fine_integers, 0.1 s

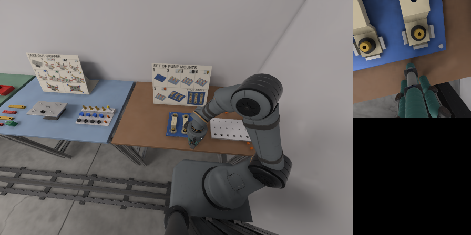R 307 96 873, 1 0 -100, 50 -87 0, 27. Base. Head 5 56. Camera 11 175 1586, 56 5 -83, 9 -100 0
30738,9552,87306,-30342,-8100,-93,2679,0,0,0,857,9774

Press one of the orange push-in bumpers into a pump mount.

30742,9566,87317,-30338,-8119,-107,0,-1,-4,0,849,9774
